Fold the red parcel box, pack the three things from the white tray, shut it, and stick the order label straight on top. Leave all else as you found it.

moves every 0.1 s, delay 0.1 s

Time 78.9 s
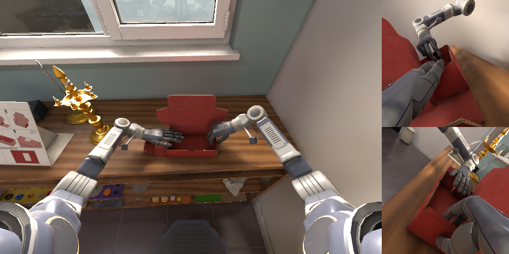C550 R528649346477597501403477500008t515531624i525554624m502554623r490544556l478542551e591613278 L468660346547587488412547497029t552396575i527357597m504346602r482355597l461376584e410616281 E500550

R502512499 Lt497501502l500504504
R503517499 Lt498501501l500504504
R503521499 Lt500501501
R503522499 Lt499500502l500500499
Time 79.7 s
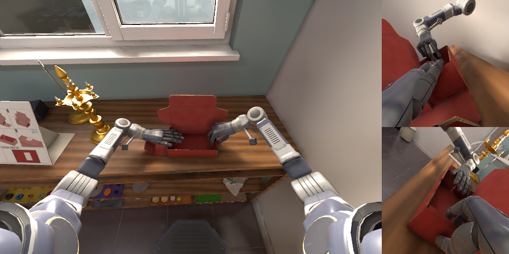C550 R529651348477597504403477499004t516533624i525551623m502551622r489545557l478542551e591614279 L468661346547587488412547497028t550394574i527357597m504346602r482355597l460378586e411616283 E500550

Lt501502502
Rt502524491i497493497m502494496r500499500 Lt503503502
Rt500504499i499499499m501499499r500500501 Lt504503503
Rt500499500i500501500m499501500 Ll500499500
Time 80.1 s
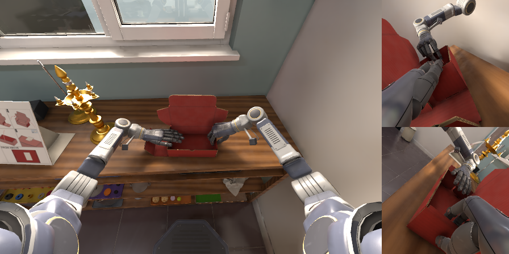C550 R529651348477597504403477499004t516533624i524552623m503551622r489545557l478542551e591614279 L468660346547587488412547497028t550394574i527357597m504346602r482355597l460378585e411616283 E500550

Rt500498500i501502500m499502500 Lt502502503
Rt500499500 Ll500501502
hold
Ri500503500m500502500r500499501l500500501 Ll500503504
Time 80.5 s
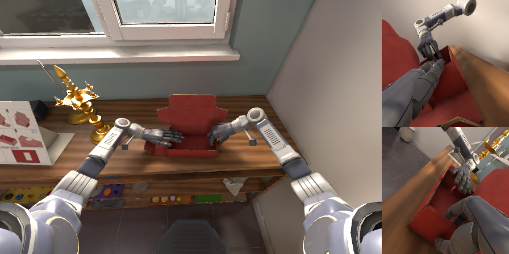C550 R528651347476597504403476499010t515529624i525554623m502554622r489545557l478542551e591614278 L468660346547587488412547497029t552395575i527357597m504346602r482355597l460375583e410616282 E500550

Rm500501500 Lt500501502l500504504
Rt500502499
Rr500499501
Lt499501502l500499499
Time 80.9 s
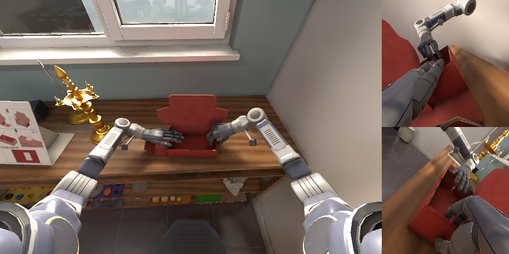C550 R528651347476597504403476499012t515529623i525557623m502555623r489545557l478542552e591615278 L468660346547587488412547497028t551395575i527357597m504346602r482355597l460379587e411616282 E500550

Rr500498501
Rt501503499 Ll500499499
Lt501502502l500500499
Rr501498502
R503516499495501497500t500500501i499500502m504502503r501495509l501497508 L502498500
R502514499495501492500t499499501r501496509 L503480499500500500500t501501502l500501501
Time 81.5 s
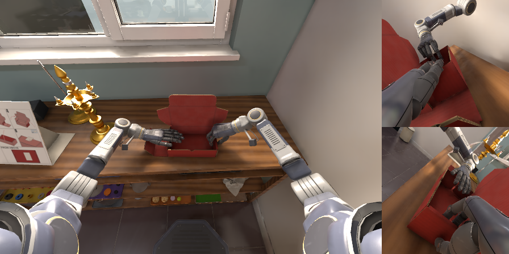C550 R528651347476597504403476499012t516529623i525557623m502555623r489544557l478542552e591615278 L468660346547587488412547497028t550395574i527357597m504346602r482355597l460377585e411616282 E500550

R501512499496501488500i499498501m503499502e502490511 L498465499501498501500t500500501l500500501
R499511499496500486500i500495500m501496500 L483464500503494504500t503500499
R497509499496500485500i500495500m501495500 L469471499504491506500t504500498l500499500
R496507499496500485500t500504500i499499500m500498499 L461476499504489508500e478495478
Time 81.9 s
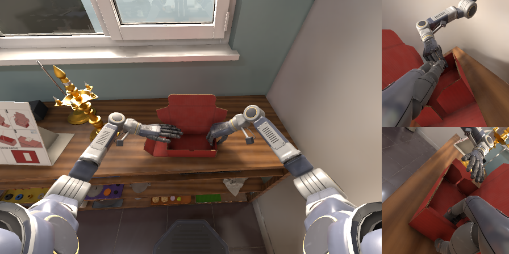C550 R528651347490599504401490501013t515528624i524556626m506556626r490540560l478539560e592611280 L465648345545589492411545494029t551396576i527357597m504346602r482355597l460377585e405615277 E500550

R498506498497500487500t501516496i498495497m499494496r499500504l501501498 L458479499504488509500t502500499e478493479
R500505498t503528490i497489494m499489493r499501501 L459480498504488509500l500499499e482494480
Rt505537482i496483491m499483490r500501499l501500497 L466483497503490507500e487495484
Rr500501498l501500497 L483491498
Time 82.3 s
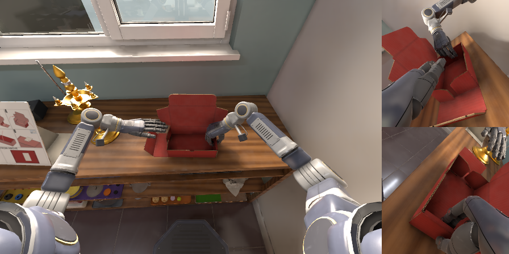C550 R528651346506600502400506502005t515533624i523552624m506552624r490540561l479539558e592607284 L447639345533594505408534480029t555396574i527357597m504346602r482355597l460377585e397613266 E500550

Rt505536482i495483492m498483490r500501498 L496498499500499501500
Ri493485493m499484491r500501498l501501498
Rr500501498l500500498
R500503498t505536482i498483492r500501498l500500498
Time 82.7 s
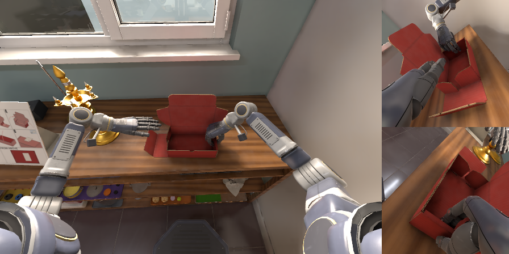C550 R528651346506600501400506501003t515534623i519552624m506552624r490542558l479540555e592607285 L442636345530595507408531477029t555396574i527357597m504346602r482355597l460376584e395613264 E500550

hold
Ri500483491l500501498 L501501501
hold
hold
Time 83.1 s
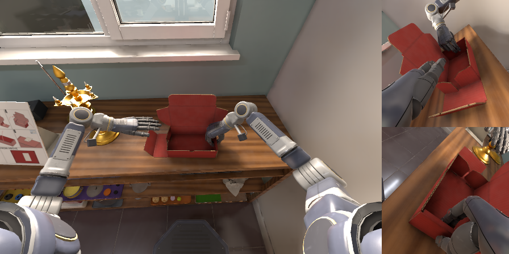C550 R528651346506600501400506502003t516533624i523551624m507551624r490543556l478540553e592607284 L442637345530595507408531477029t555396574i527357597m504346602r482355597l460376584e395612264 E500550

Ri496484492l500501499
hold
Lm500498498
Lt507505503i500503504m500500499
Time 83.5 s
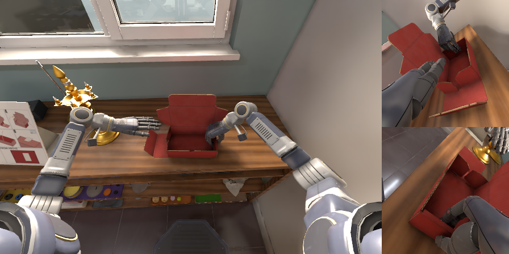C550 R528651346506600501400506502003t516533624i525551624m507551624r490543556l478541552e592607284 L442637345530595507408531477030t555396574i527357597m504346602r482355597l460376584e395612264 E500550

Lt522527517i499511512m501508508r501517514l500504504
Lt518557535i498526521m501521516r503562522l504535520
Lt488581545i498527520m502534518r506595493l514573507
Lt442588532i498524514m501534513r506579457l517574474
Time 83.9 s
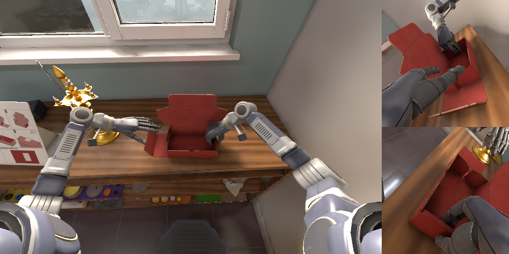C550 R528651346506600501400506502003t516533624i525551624m507551624r490543556l478541552e592607284 L442637345530595507408531477061t573451610i525380618m506370620r487423617l470417604e395612264 E500550

Lt448559514i499514507m501520505r503537449l508544459
Lt465531499m500511501r501507472l507511473
Lt488511497r501500492l504501491
L501500499t493505498r500500498l502500495
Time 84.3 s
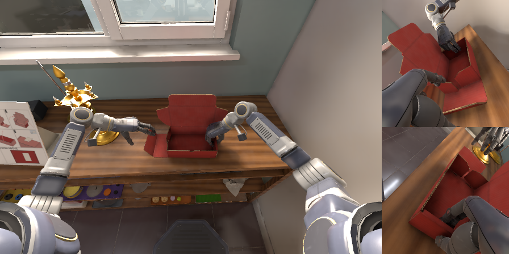C550 R528651346506600501400506502003t516533624i525551624m507551624r490543556l478541552e592607284 L442637345530595507408531477096t518511624i524394624m506393625r490460567l478462564e395612264 E500550

L504508499l501499496
L508519499l500500498
L511524499l500500499
L511524499
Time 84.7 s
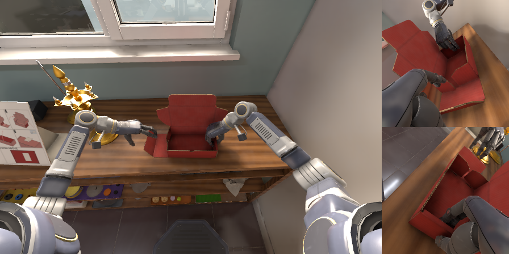C550 R528651346506600501400506502003t516533624i525551624m507551624r490543556l478541552e592607284 L445644345530595507408531477096t515513623i524394624m506394625r490460566l479462560e398615264 E500550

L508516498
L503505498501501500500
hold
hold
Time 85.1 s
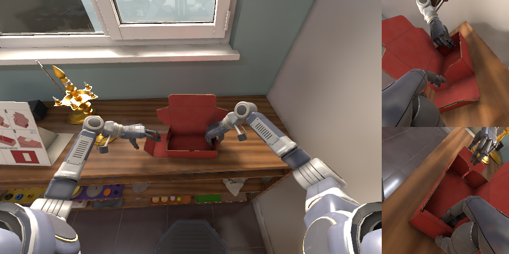C550 R528651346506600501400506502003t516533624i525551624m507551624r490543556l478541552e592607284 L447648345530595508408531478096t515513623i524394624m506394625r490460566l478461560e399617263 E500550

Rt503537481m498485491
hold
hold
L500498500
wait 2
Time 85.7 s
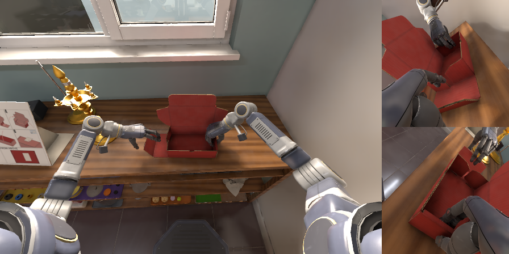C550 R528651346506600501400506502003t516533624i525551624m506551624r490543556l478541552e592607285 L446648345530595508408531478096t515513623i524394624m506394625r490460566l478461560e399617263 E500550

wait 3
Lt503482502i498499499m498511500
Lt505472503i498508502m498517501
Lt505463502i499517504m498516501
Lt504466498i502517504m499517499
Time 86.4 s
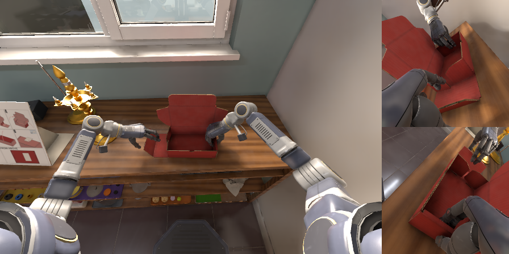C550 R528651346506600501400506502003t516533624i525551624m506551624r490543556l478541552e592607285 L446648345530595508408531478071t518491625i522403627m504407626r490460566l478461560e399617263 E500550

Lt503469495i502518502m499517498
Lt503473493i500518500m500516497
Lt503477492i499518499m501516495
Lt502474488i498517497m501515494
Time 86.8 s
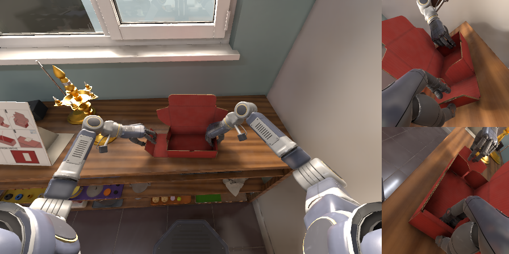C550 R528651346506600501400506502003t516533624i525551624m506551624r490543556l478541552e592607285 L446648345530595508408531478010t522453621i523428629m503428623r490460566l478461560e399617263 E500550

Lt501474485i499515497m501515494
Lt500475484i498517495m500515493
Lt499477485
Lt498478485
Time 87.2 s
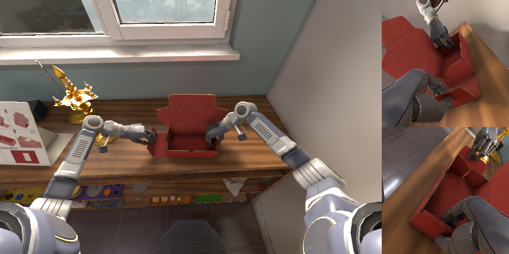C550 R528651346506600501400506502003t516533624i525551624m506551624r490543556l478541552e592607285 L447648345530595507408531478000t521446619i522435628m504430622r490460566l478461560e399617264 E500550

L501498499499499501500t497478485
Rt503537481i494483491 L507490499498499506500t497479484
L513482500497499511500e490486512
L517479500497499513500e489481517
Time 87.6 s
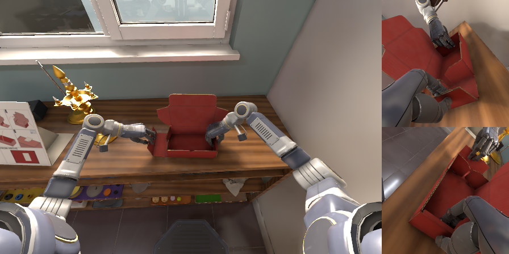C550 R528651346506600501400506502003t516533624i524551624m506551624r490543556l478541552e592607285 L448646345527596506406528478000t519447619i521436628m503430622r490460566l478461560e398616265 E500550

L519480500497499514500
Ri498484492 L521482500497499513500
L524484500496499512500
L526486500496499512500
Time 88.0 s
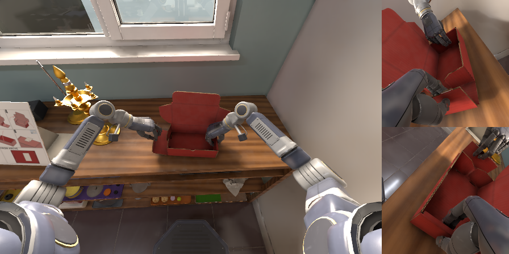C550 R529652346506600501400506502003t515533624i524551624m506551624r490543556l478541552e592607285 L455637345504600501403504476000t515448618i521438627m503432622r490460566l478461560e395605277 E500550

L528488499497500512500
L528491499497500513500
L529494499497500513500e515478534
L529497499497500512500e519479533
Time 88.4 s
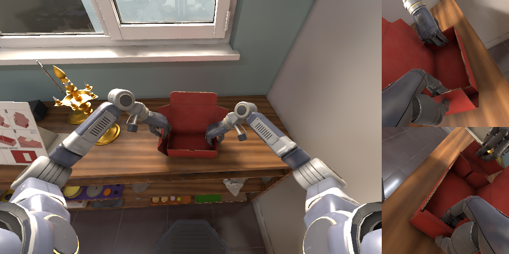C550 R528652346507600501400506502003t516533624i525551624m506551624r490543556l478541552e592607285 L466632345483598496404482476000t515447618i521439627m503432621r490460566l478461560e400596291 E500550

L526499499497500511500
Ri494484491m499486492 L516500500498500507500
L506501500
hold
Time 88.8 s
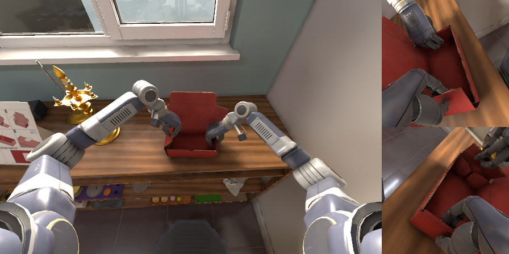C550 R528651346506600500400506502003t515533624i523551624m506551624r490543556l478541552e592607285 L474631344469595493408468477000t514447618i521439627m503432621r490460566l478461560e406590299 E500550

hold
hold
Lt502483489i499510497m501510496
Lt501494497i500503499m500503499
Lt500501500i500499500m500499500
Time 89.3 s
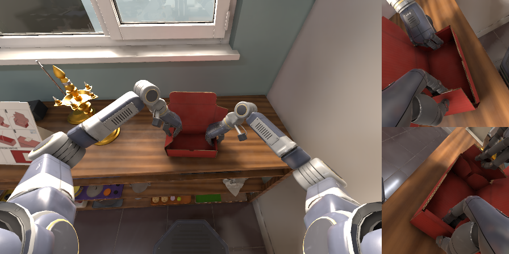C550 R528651346506600500400506502003t515533623i522552624m505551624r490543556l478541552e592607285 L474631344469595493408468477000t514448618i521439627m503432621r490460566l478461560e406591299 E500550

Lt500502500i500498500m500498500
Rt503537481i497484493 Lt500502500i499497500m500497500
Lt500503500i499497500m500496500
Ri495483492 Lt500523504i500485498m501486503
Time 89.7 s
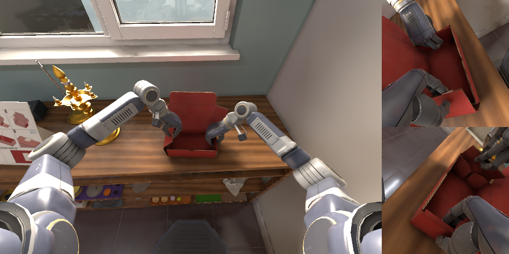C550 R528651346506600501400506502003t515533623i524552624m505551624r490543556l478541552e592607285 L474632344470595493408469477004t514451619i521435627m503430621r490460566l478461560e406591299 E500550

Rt502538480i491483491 Lt501532504i502488498m502487503
Lt502533503i502493498m503492502
Lt502522501i502500500m502500501
Lt500503501m501503501
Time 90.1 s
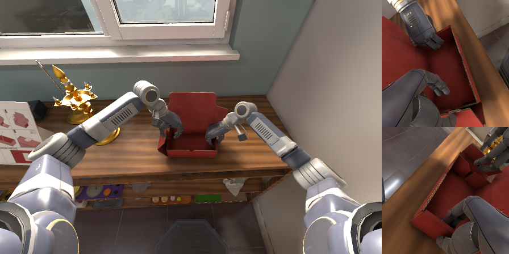C550 R528651346506600500400506502003t514534623i522552625m505552624r490543556l478541552e592607285 L474631344470595493408469477047t515482623i522423625m505416624r490460566l478461560e406591299 E500550

Lt500493501m501505501
L498499500500501499500m501505501
L488491501501504493500t500493500m500505500
L478484502503506486500
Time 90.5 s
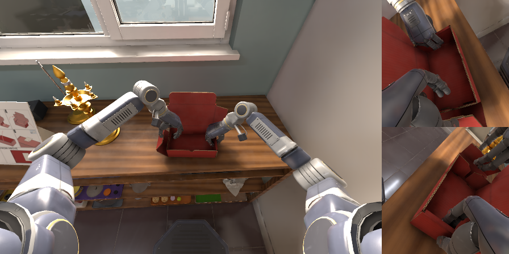C550 R528651346506600500400506502003t514534623i522552625m505552624r490543556l478541552e592607285 L473631345472596493407471479045t516483624i523424626m507422626r490460566l478461560e404592297 E500550

L472484503504506483500t500499500
L471488502504505482500
L470495501504502482500
L469503499503498483500e489521467
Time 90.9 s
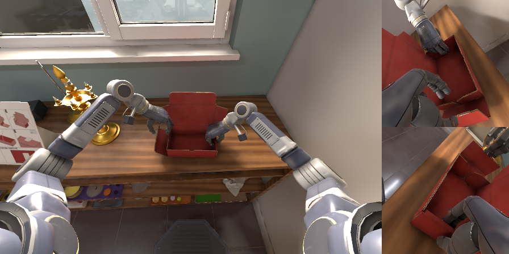C550 R528651346506600500400506502003t514534623i522552625m505552624r490543556l478541552e592607285 L462625346498600501401498486041t515481624i523424626m506424625r490460566l478461560e396600284 E500550

L470508498503495483500e493523465
L470510498503494482500
L472511498504495482500
L474513498504495483500
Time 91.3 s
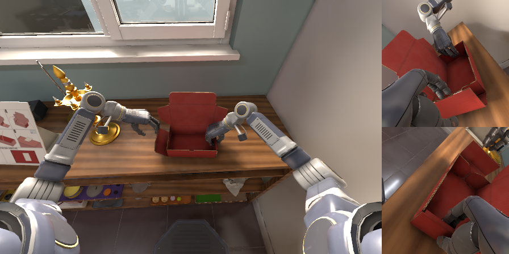C550 R528651346506600500400506502003t514534623i522552625m505552624r490543556l478541552e592607285 L450628346525597506406526479042t515481624i523424626m506424625r490460566l478461560e395611269 E500550

L479518498504496483500
L485523498504497483500
L491528498504497483500
L496530499505498483500
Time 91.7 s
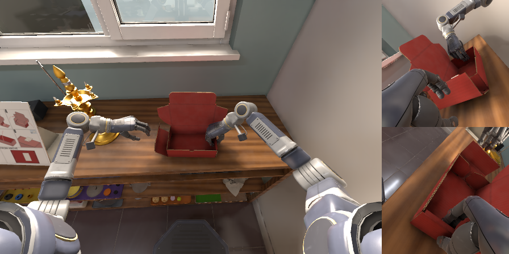C550 R528651346506600500400506502003t514534623i522552625m505552624r490543556l478541552e592607285 L442637346549586514418551476042t515481624i523424626m506424625r490460566l478461560e402620261 E500550

L502526499506499482500e515511498
L507519499506500482500
L512511500505500483500
L517505500505501483500
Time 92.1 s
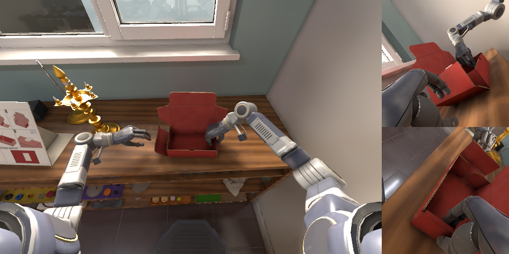C550 R528652346506600500400506502003t514534623i522552625m505552624r490543556l478541552e592607285 L444646346569570521433572480042t515481624i523424626m506424625r490460566l478461560e407624260 E500550

L522499500505502484500
L525494501504503487500
L526491500502503495500
L526489500499503503500i501501500
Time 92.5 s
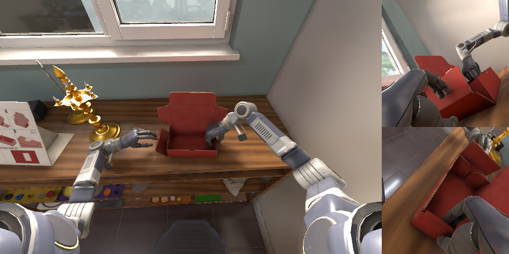C550 R528652346506600500400506502003t514534623i522552625m505552624r490543556l478541552e592607285 L453645347584550523452587487042t515481624i523424626m506424625r490460566l478461560e413626263 E500550

L526488500497504511500e496499498
L526489500497505516500e491495502
L525492500497507516500
L525495501497509515500i500500499
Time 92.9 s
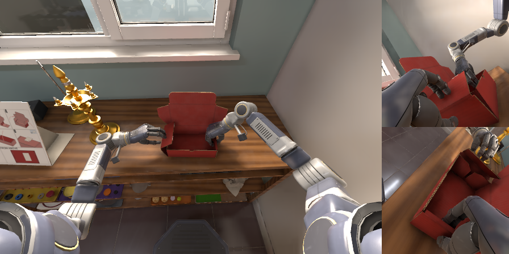C550 R528651346506600500400506502003t513534623i522552625m505552624r490543556l478541552e592607285 L466641346576564515437577488041t515481624i524425626m506424625r490460566l478461560e412625265 E500550

L522499502498508515500
L517502501498506517500
L511504500498503518500i500499500
L507504500499502518500t499500500
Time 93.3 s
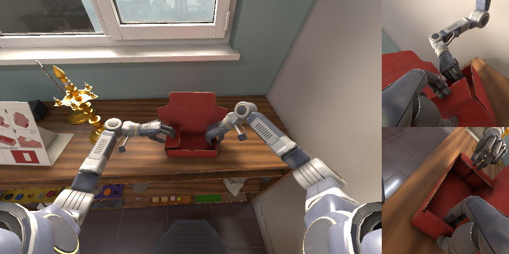C550 R528651346506600500400506502003t513534623i522552625m505552624r490543556l478541552e592607285 L474641347558581504419558494042t515482624i524425625m506424625r490460566l478461560e409620272 E500550

L506505500499502518500m500501500e490485515
L505505500499502517500
L503503500499501511500
Lm501501500
